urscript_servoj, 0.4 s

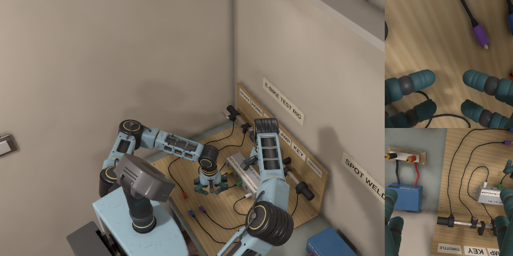R joints 137 13 -117 77 -43 91 143, 467 -45 1203, 0 0 -100, 0 100 0, 112, tips 19 -66 131, 19 66 131, -19 66 131, -19 -66 131. L joints 74 54 -92 107 75 -78 21, 445 218 867, 1 0 -100, -83 56 -1, 25, tips 19 20 109, 19 -21 109, -19 -21 109, -19 21 109. Torso joints 722. Base. Camera -204 -709 2398, 38 59 -71, 80 -60 -7
servoj([2.3941, 0.2349, -2.0388, 1.3468, -0.7536, 1.5796, 2.4891]) # right
rq_move(0) # right
set_thumb([0.019, -0.066, 0.131]) # right
set_index([0.019, 0.066, 0.131]) # right
set_middle([-0.019, 0.066, 0.131]) # right
set_ring([-0.019, -0.066, 0.131]) # right
servoj([1.2867, 0.9439, -1.6112, 1.8660, 1.3168, -1.3599, 0.3595]) # left
rq_move(198) # left
set_thumb([0.019, 0.020, 0.109]) # left
set_index([0.019, -0.021, 0.109]) # left
set_middle([-0.019, -0.021, 0.109]) # left
set_ring([-0.019, 0.021, 0.109]) # left
set_torso([0.722])
set_base([0.000, 0.000, 0.0000])

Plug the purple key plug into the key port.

servoj([2.3935, 0.2344, -2.0391, 1.3455, -0.7542, 1.5793, 2.4885]) # right
servoj([1.1675, 0.9425, -1.6157, 2.0377, 1.1835, -1.3530, 1.0880]) # left
set_thumb([0.019, 0.021, 0.109]) # left
set_index([0.019, -0.020, 0.109]) # left
set_middle([-0.019, -0.020, 0.109]) # left
set_ring([-0.019, 0.020, 0.109]) # left
